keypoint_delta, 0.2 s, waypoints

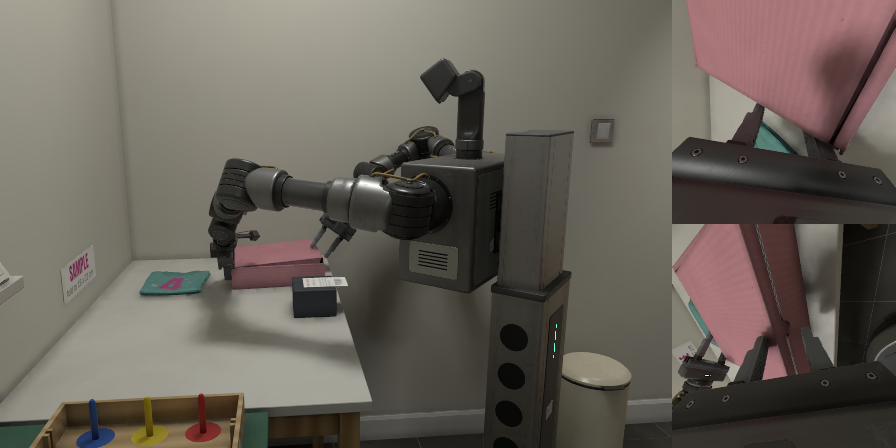R -52 456 1742, -59 80 -9, 79 59 13, 45. L -329 488 1639, -10 79 61, 12 62 -78, 50. Base. Camera 534, 0 21 98, 100 0 0

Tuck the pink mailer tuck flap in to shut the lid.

R500510500505503502498497500 L500500500500500500500500500 B500500500
